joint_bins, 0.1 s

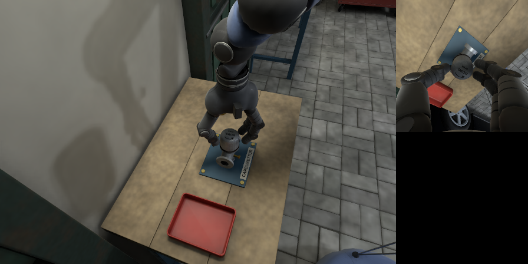R joints 134 19 -124 107 -62 35 -45, 716 -44 111, 0 0 -100, -78 -63 0, 53, tips 0 -38 177, 15 37 178, -15 37 178. Torso joints 513. Camera 589 299 599, 33 -52 -79, -89 -45 -8

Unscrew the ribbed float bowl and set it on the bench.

125 129 132 128 123 126 166 88 128 128 128 128 128 128 128 128 128 128
